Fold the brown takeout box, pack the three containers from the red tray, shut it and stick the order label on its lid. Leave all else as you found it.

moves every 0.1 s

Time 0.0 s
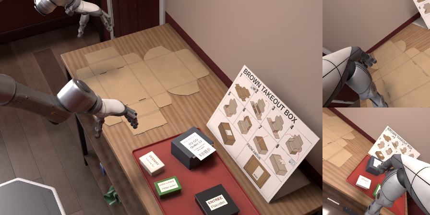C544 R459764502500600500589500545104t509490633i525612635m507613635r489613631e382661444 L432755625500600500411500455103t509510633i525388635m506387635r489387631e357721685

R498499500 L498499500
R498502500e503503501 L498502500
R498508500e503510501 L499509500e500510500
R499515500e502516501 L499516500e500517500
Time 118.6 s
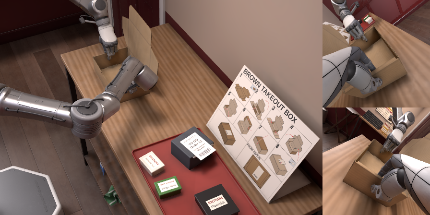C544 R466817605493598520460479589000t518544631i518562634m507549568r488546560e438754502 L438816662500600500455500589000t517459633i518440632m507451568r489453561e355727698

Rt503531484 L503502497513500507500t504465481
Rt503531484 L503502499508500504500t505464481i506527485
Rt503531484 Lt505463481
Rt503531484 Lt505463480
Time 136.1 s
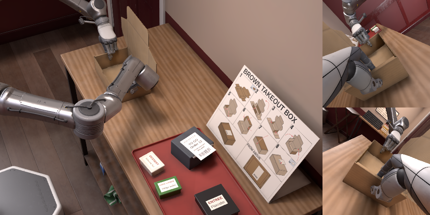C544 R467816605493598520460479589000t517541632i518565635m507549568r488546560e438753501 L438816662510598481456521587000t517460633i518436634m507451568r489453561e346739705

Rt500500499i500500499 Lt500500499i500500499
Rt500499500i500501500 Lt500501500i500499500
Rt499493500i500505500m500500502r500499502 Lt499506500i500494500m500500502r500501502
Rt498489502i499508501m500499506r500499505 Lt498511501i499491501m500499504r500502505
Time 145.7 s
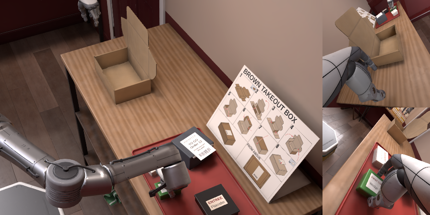C544 R503823484513599505465500594033t513515634i516581635m506548573r489544564e432743431 L416789694504600496423505564038t512487634i516412636m506453580r489456571e319713691

Rt501515498m500500497r500501497
Rt500514498m500500497
Rt500514498m500501497r500501499
Rt500514498r500501499
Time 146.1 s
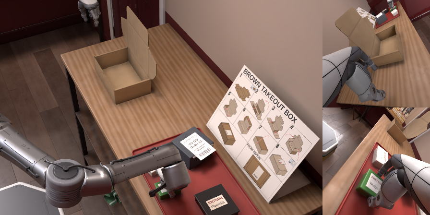C544 R503823484513599505465500594033t513515634i516582635m507548569r489545561e432743431 L416789694504600496423505564038t512487634i516412636m506453580r489456571e319713691

R500499500t500514498
Rt500514498
Rt500514499
Rt500514499
Rt500514499
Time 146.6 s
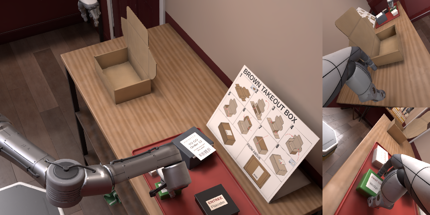C544 R503823484513599505465500594034t513515634i516581635m507548568r489546560e432743431 L416789694504600496423505564038t512487634i516412636m506453580r489456571e319713691

R499492499t500515498
R499479499t500515498
R499460500t500515498
R498442501t500514498
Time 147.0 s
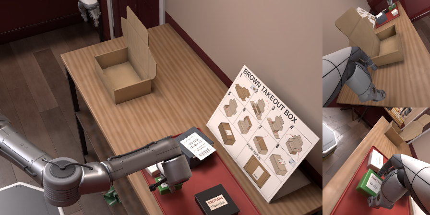C544 R503812484513599505465500594034t513515634i516582635m507548568r489546560e431739430 L416789694504600496423505564038t512487634i516412636m506453580r489456571e319713691

R495437509t500514498
R490444524500499500500t500514498e500476502
R484462541t500514498
R480481556t500514498
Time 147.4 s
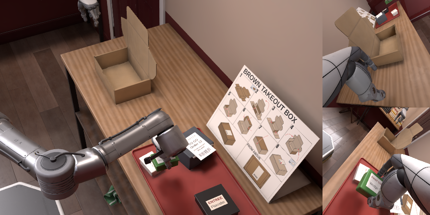C544 R499793496513599505464501593034t513515634i516582635m507548568r489546560e429729429 L416789694504600496423505564038t512487634i516412636m506453580r489456571e319713691

R477494563500499500500t500514498
R476499565t500514498
R476499565501498500500t500514499e517505522
R475499565t500514499e520504527
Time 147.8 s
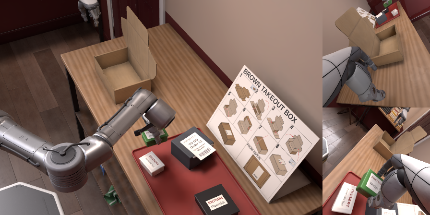C544 R490792522513599505463501593034t513515634i516582635m507548568r489546560e434731435 L416789694504600496423505564038t512487634i516412636m506453580r489456571e319713691

R475499565t500514498e520504529
R476499565501499500500t500514498e521505534
R476499565t500514498
R476500564500499500500t500514498
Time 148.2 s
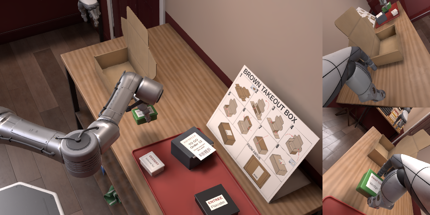C544 R480792549513599505462500592034t513515634i516582635m507548568r489546560e442732447 L416789694504600496423505564038t512487634i516412636m506453580r489456571e319714691

R476499565t500514498
R475500564501499500500t499514498e519505549
R476500565t499514499
R477500565501499499500t499514499
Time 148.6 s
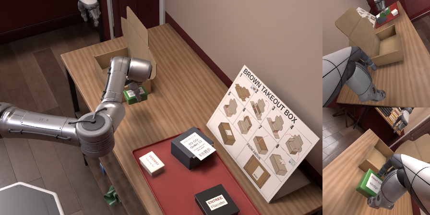C544 R471792577512599505461500592034t513515634i516581635m507548568r489546560e450734466 L416789694504600496423505564038t512487634i516412636m506453580r489456571e319713690

R478501565501499499500t499514498
R479502564t499514498e508507559
R480502565501499500500t499514498e504503563
R480502565t499514498
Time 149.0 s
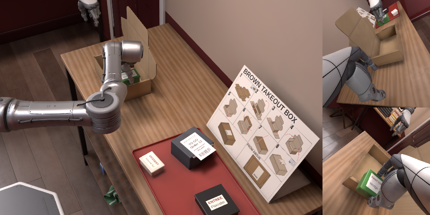C544 R463793604512599505459500591034t513515634i516582635m507548568r489546560e453735490 L416789694504600496423506564038t512487634i516412636m506453580r489456571e319713691

R480502565501499499500t499514498
R480502565501499499500t499514498
R481503565t499514498e486506566
R483504565t499514498e480505568
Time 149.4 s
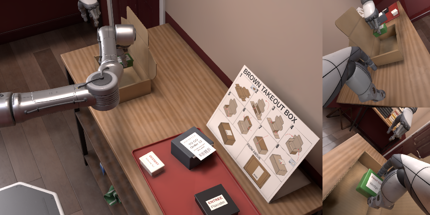C544 R455795631512599505458501591034t513515634i516582635m507548568r489546560e450737517 L416789694504600496423506564038t512487634i516412636m506453580r489456571e319713691

R487505558501500499500t499514498
R492505546t499514498
R497504528t499514498
R500501511t499514498
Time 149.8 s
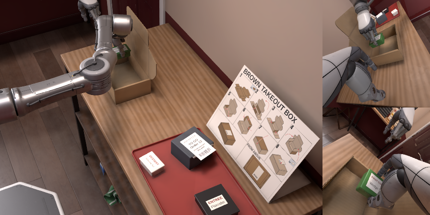C544 R452797649512599505458501591034t513515633i516582635m507548568r489546560e442740537 L416789694504600496423506564038t512487634i516412636m506453580r489456571e319713690

Rt499514498
Rt499514498
R500500498t499514498
R501510500t499514499
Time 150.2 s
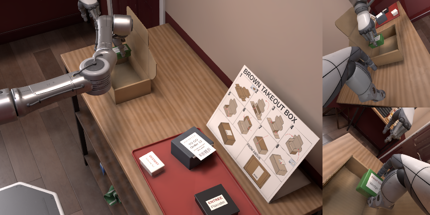C544 R452797649513599506458500591034t513515633i516582635m507548568r489546560e442740538 L416789694504600496423506564038t512487634i516412636m506453580r489456571e319713690

R502527501t498514499
R502541502t498514498
R503546503501501500500t498514498e489528514
R502541504t498514498e487525514
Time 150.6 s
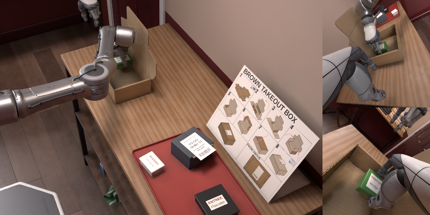C544 R453812650512599505458500591034t513515634i516581635m507548568r489546560e439749541 L416789694504600496423506564038t512487634i516412636m506453580r489456571e319713690

R502531503t498514498i502485497e488520515
R501522502t498514498
R501513501t498514498
R500508500t499507499i500493499
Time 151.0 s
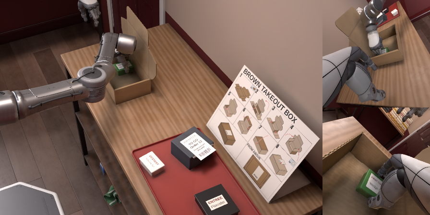C544 R455823652512599506459500591034t513515634i517581635m507548568r489546560e436755544 L416789694504600496423506564038t512487634i516412636m506453580r489456571e319713691

R500503499t500501500i499500500
Rt500501500i500501500
Rt500501500i500502500
Rt500499500
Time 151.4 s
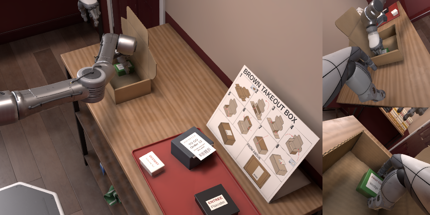C544 R455824652513599506459500591037t512513634i517583635m507548568r489546560e435756545 L416789694504600496423506564038t512487634i516412636m506453580r489456571e319713691

Ri500501500
Rt499495500i500505500m500500501r500500501
Rt499493500i500510500m500499506r500498505
Rt499492500i500512500m500498508r500499506
Rt499495500i500508500m500498508r500499506
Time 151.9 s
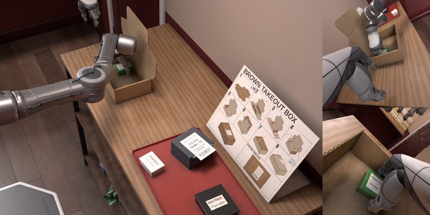C544 R455824652513599506459500591048t511506634i516593635m507547573r489545564e435756545 L416789694504600496423506564038t512487634i516412636m506453580r489456571e319713691

Rt500499500m500500506r500499506
Rm500501504
Rr500499503
R499498497
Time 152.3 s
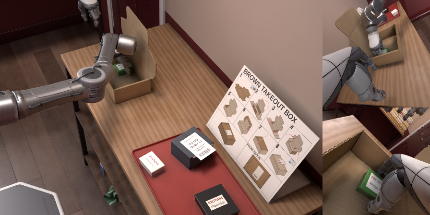C544 R455824652513599506459500591051t511505634i516596635m506547579r489544570e435756545 L416789694504600496423506564038t512487634i516412636m506453580r489456571e319713691

Rm500500501r500500501
R500499496
R500499496
R500498495
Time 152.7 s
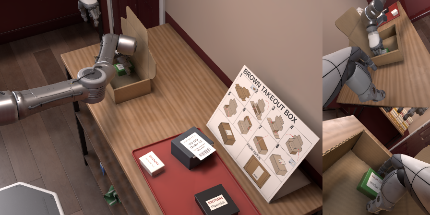C544 R455824652513599506459500591051t511505634i516596635m506547580r489544571e436756544 L416789694504600496423506564038t512487634i516412636m506453580r489456571e319713691

R500498496
hold
hold
hold
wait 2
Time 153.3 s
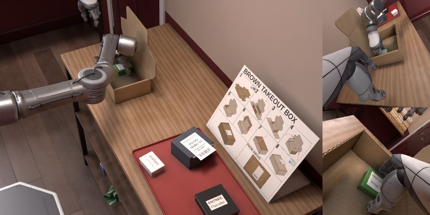C544 R455823651513599506459500591051t511505634i516596635m506547580r489544571e436756544 L416789694504600496423506564038t512487634i516412636m506453580r489456571e319713691

R499498497
hold
R499499497
hold
